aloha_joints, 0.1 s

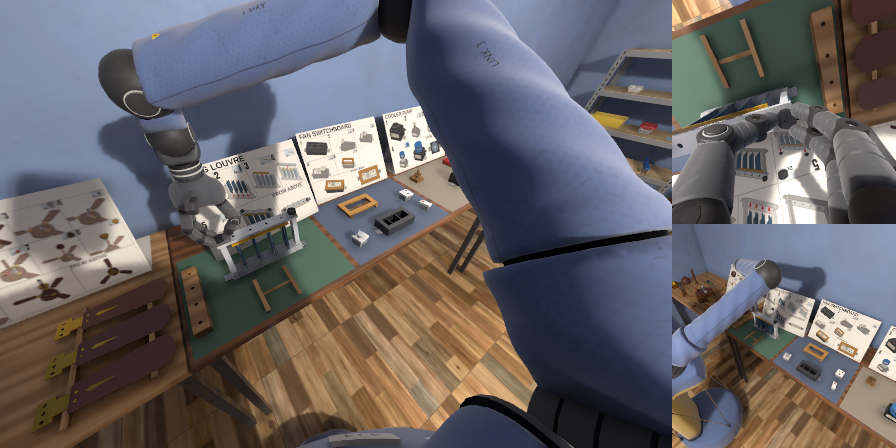R joints 119 4 -104 104 -71 25 100, 627 188 173, 0 1 -100, -1 100 1, 15, tips 0 -19 175, 15 18 178, -15 19 177. Torso joints 566. Base. Camera 138 -21 589, 73 -17 -66, -23 -97 0
[2.071, 0.062, -1.816, 1.811, -1.238, 0.433, 1.747, 0.10, 0.000, -0.019, 0.175, 0.015, 0.018, 0.178, -0.015, 0.019, 0.177, 0.566, 0.000, 0.000, 0.000]

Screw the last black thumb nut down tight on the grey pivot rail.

[2.043, 0.066, -1.776, 1.806, -1.289, 0.412, 2.177, 0.00, 0.000, -0.013, 0.173, 0.015, 0.013, 0.175, -0.015, 0.011, 0.175, 0.565, 0.000, 0.000, 0.000]
